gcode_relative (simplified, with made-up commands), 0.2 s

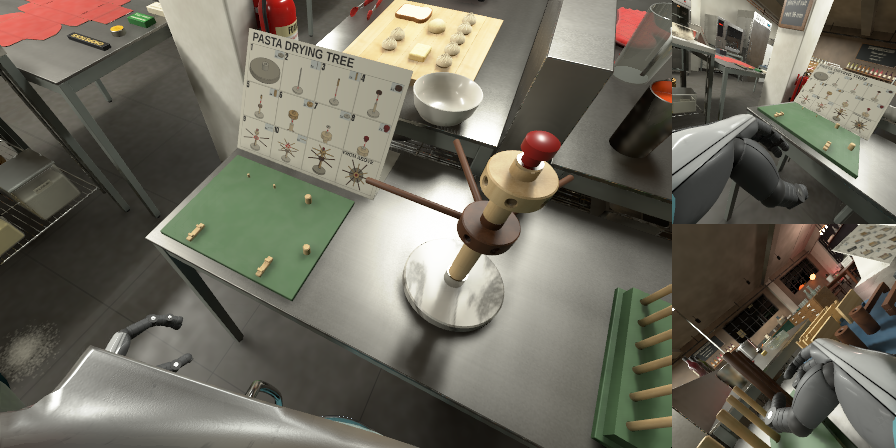R 378 -519 121, 90 43 0, 43 -90 0, 13, tips 17 27 106, 17 67 107, 6 44 74. L 202 324 61, 60 -62 -50, -71 -70 1, 54, tips 15 -12 124, 21 -81 125, 4 -81 125. Base. Camera 113 20 635, 56 16 -81, 27 -96 0

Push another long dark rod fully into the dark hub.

T1 G91 G1 X11.9 Y6.3 Z-1.5 A0.0 B0.0 C0.0 S13.8
